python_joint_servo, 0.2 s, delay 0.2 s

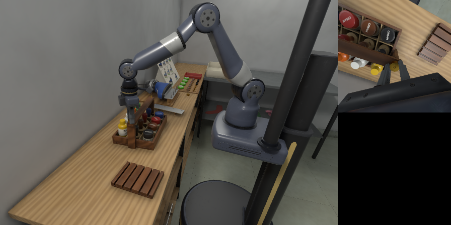R joints -30 47 72 0 61 163, 516 259 157, 0 0 -100, -72 69 0, 24. Torso joints 544. Base. Camera 121 884 564, 29 -84 -45, -93 -35 5
arm.servo_j([-0.515, 0.815, 1.265, 0.002, 1.065, 2.847])
arm.gripper.move(0.024)
torso.move(0.544)
base.move(0.000, 0.000, 0.000)

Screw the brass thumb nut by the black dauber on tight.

arm.servo_j([-0.517, 0.814, 1.263, 0.002, 1.069, 2.855])
arm.gripper.move(0.035)
